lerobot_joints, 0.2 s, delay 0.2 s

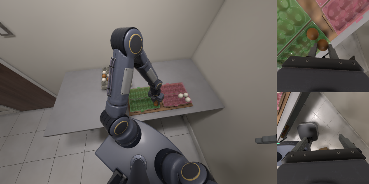R joints 19 -5 0 100 -19 79 -17, 326 -397 1156, 0 0 -100, 0 -100 0, 110. L joints -10 39 -4 121 -13 22 18, 377 107 886, 0 -22 -98, -2 -97 22, 38. Torso joints 568. Base. Head 35 58. Camera 29 39 1567, 43 30 -85, 57 -82 0
{"right_j1.pos": 19.3, "right_j2.pos": -5.1, "right_j3.pos": -0.3, "right_j4.pos": 99.6, "right_j5.pos": -19.2, "right_j6.pos": 79.1, "right_j7.pos": -17.0, "right_grip.pos": 100, "left_j1.pos": -9.8, "left_j2.pos": 38.7, "left_j3.pos": -3.8, "left_j4.pos": 121.2, "left_j5.pos": -12.9, "left_j6.pos": 21.7, "left_j7.pos": 17.9, "left_grip.pos": 34, "t1.pos": 567.9, "forward.pos": 0.0, "left.pos": 0.0, "turn_left.pos": 0.0, "pan.pos": 35.0, "tilt.pos": 58.0}

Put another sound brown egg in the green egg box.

{"right_j1.pos": 19.3, "right_j2.pos": -5.2, "right_j3.pos": -0.3, "right_j4.pos": 99.7, "right_j5.pos": -19.2, "right_j6.pos": 79.1, "right_j7.pos": -17.1, "right_grip.pos": 100, "left_j1.pos": -8.5, "left_j2.pos": 42.5, "left_j3.pos": -4.1, "left_j4.pos": 121.2, "left_j5.pos": -13.4, "left_j6.pos": 17.4, "left_j7.pos": 17.2, "left_grip.pos": 40, "t1.pos": 568.0, "forward.pos": 0.0, "left.pos": 0.0, "turn_left.pos": 0.0, "pan.pos": 35.0, "tilt.pos": 58.0}
